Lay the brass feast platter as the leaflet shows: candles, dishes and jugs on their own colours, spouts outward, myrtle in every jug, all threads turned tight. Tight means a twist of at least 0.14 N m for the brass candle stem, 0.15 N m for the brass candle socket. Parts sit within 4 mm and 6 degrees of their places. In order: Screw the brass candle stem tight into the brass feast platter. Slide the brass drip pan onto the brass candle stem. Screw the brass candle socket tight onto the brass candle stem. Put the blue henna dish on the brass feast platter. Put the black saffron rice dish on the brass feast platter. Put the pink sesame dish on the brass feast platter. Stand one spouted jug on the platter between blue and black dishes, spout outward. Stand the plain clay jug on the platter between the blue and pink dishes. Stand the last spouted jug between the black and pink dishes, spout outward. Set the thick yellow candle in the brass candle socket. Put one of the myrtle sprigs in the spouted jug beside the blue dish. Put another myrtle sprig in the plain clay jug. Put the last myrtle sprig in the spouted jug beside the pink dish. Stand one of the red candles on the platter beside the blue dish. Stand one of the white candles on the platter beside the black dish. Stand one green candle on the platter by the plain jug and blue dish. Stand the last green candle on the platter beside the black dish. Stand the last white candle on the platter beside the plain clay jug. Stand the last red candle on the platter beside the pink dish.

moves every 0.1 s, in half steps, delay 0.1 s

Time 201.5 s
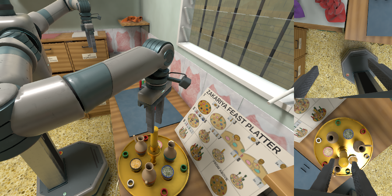C535 R507595346500600500443500418044e441541294 L401581521500600500551500414128e347511587

R511428604500514500514e572458555 Le503504500
R514460627499516501500
R517484638500516500500
R518502644500518500500
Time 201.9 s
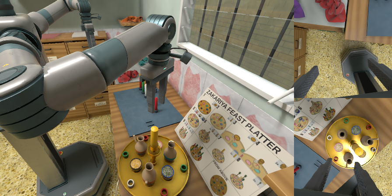C535 R510586364500600500437500423058e452534303 L401581521500600500551500414128e347511587

R515514641500516500500
R515520641500516500500
R516522642501516499500
R515524644501518499500e573472603
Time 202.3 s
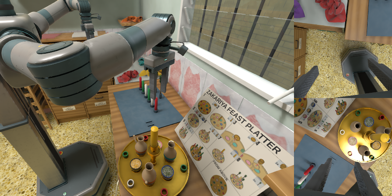C535 R512589383500600499431499428058e462530313 L401581521500600500551500414128e347511587

R515524644501518499500
R516524642501516499500
R516524642501516499500
R517524641501516499500
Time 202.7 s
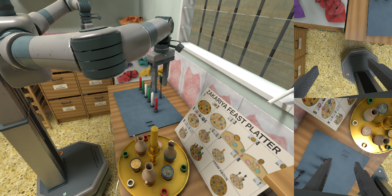C535 R516593409500600499423499436058e476526334 L401581521500600500551500414128e347511587

R516524642503516500500
R516524642501516499500e545492629
R516524642501518499500
R516522642501518499500
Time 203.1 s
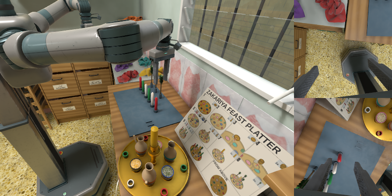C535 R519597428499600499419499442058e482525349 L401581521500600500551500414128e347511587

R516524640501518499500
R516524640501516499500
R517524638501516499500
R514522627501516499500
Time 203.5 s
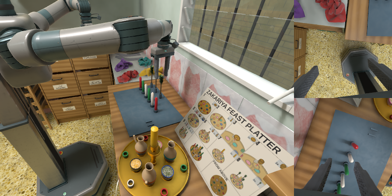C535 R522602454499600499413499451058e488526376 L401581521500600500551500414128e347511587

R513518611501516499500
R509514589503516497500
R507510568503516497500
R505506544501514499500
